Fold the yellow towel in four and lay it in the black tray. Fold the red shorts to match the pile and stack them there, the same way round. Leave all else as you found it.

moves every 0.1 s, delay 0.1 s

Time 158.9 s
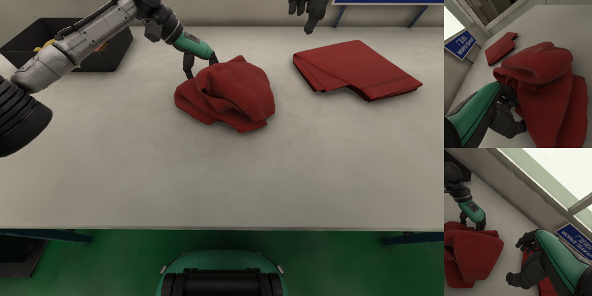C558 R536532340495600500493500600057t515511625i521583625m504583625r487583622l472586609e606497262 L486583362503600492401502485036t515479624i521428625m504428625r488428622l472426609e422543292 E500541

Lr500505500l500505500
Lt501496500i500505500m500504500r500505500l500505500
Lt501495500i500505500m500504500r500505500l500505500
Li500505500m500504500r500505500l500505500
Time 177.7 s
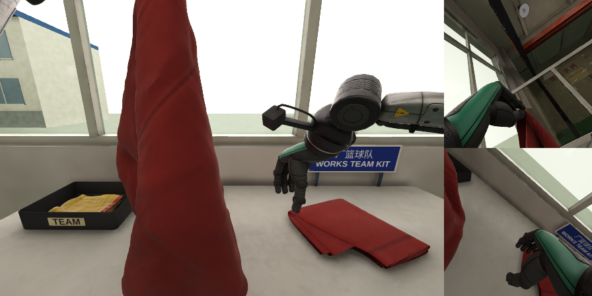C515 R535547334495600500492500600057t515511625i521583625m504583625r487583622l472586609e606513257 L476441320595529489471596502000t515460625i522448626m502453624r488453622l472451609e421520282 E500498

L503499494500509498500
L502499495500509498500
L502499496500507499500
L501498497500505499500t504463480
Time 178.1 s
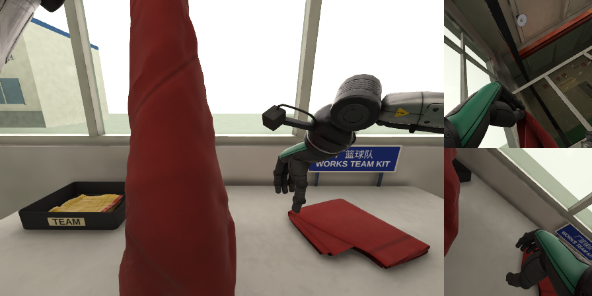C515 R535547334495600500492500600057t515511625i521583625m504583625r487583622l472586609e606513257 L477441317594526478474596506000t515460625i522448626m502453624r488453622l472451609e426518283 E500498

L501499497500504499500
L500499498
L500499499500501500500
hold
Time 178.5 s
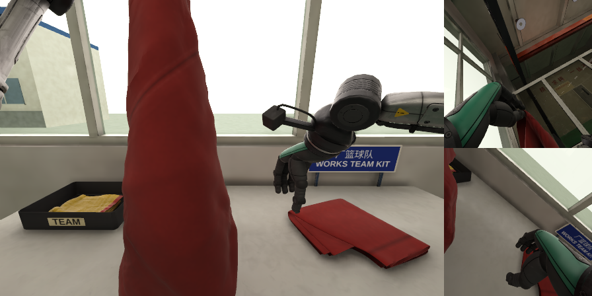C515 R535547334495600500492500600057t515511625i521583625m504583625r487583622l472586609e606513257 L477441316593525474475597507000t515460625i522448626m502453624r488453622l472451609e428517283 E500498

hold
hold
hold
hold
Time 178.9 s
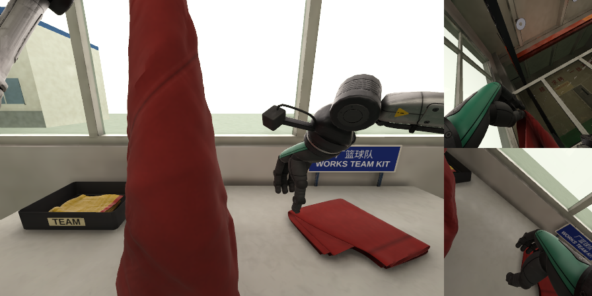C515 R535547334495600500492500600057t515511625i521583625m504583625r487583622l472586609e606513257 L477440316593526473475597507000t515460625i522448626m502453624r488453622l472451609e428517283 E500498

hold
hold
hold
hold
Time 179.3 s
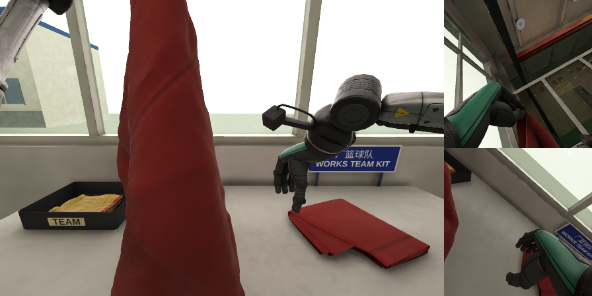C515 R535547334495600500492500600057t515511625i521583625m504583625r487583622l472586609e606513257 L477440316593526473475597507000t515460625i522448626m502453624r488453622l472451609e428517283 E500498

hold
hold
hold
hold
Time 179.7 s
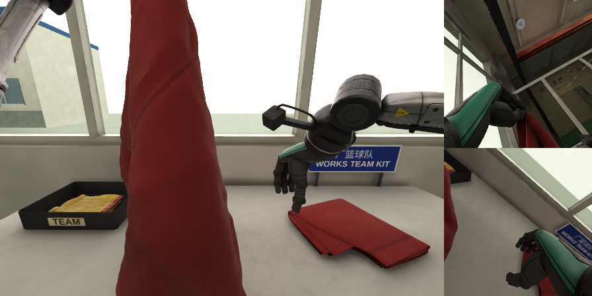C515 R535547334495600500492500600057t515511625i521583625m504583625r487583622l472586609e606513257 L477440316593526473475597507000t515460625i522448626m502453624r488453622l472451609e428517283 E500498

hold
hold
hold
hold
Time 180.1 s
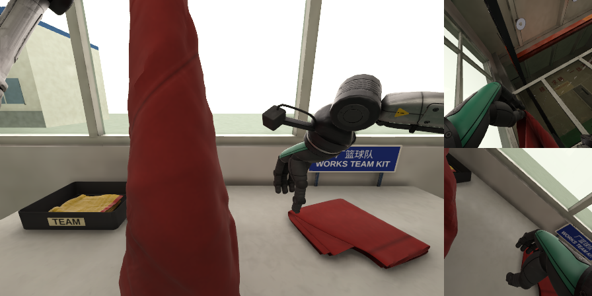C515 R535547334495600500492500600057t515511625i521583625m504583625r487583622l472586609e606513257 L477440316593526473475597507000t515460625i522448626m502453624r488453622l472451609e428517283 E500498

hold
hold
hold
hold
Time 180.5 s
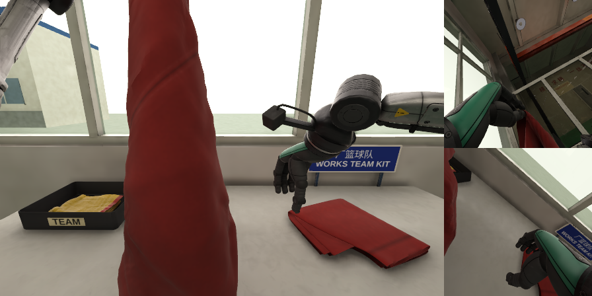C515 R535547334495600500492500600057t515511625i521583625m504583625r487583622l472586609e606513257 L477440316593526473475597507000t515460625i522448626m502453624r488453622l472451609e428517283 E500498

hold
hold
hold
hold
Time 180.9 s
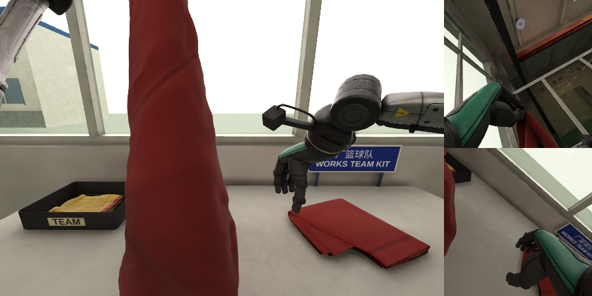C515 R535547334495600500492500600057t515511625i521583625m504583625r487583622l472586609e606513257 L477440316593526473475597507000t515460625i522448626m502453624r488453622l472451609e428517283 E500498

hold
hold
hold
hold
